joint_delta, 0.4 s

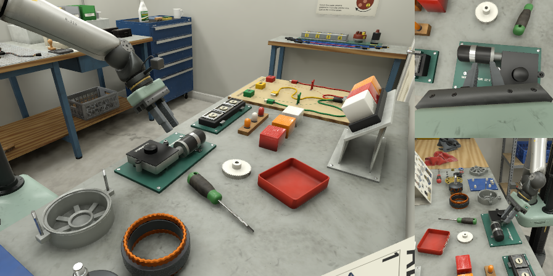R joints -64 13 7 109 -47 47 -92, 323 449 87, 59 13 -80, 21 -98 0, 24. Torso joints 365. Base. Camera 784 -43 415, -50 72 -48, 82 57 0

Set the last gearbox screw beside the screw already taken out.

R503493487537486508562500 B500500500
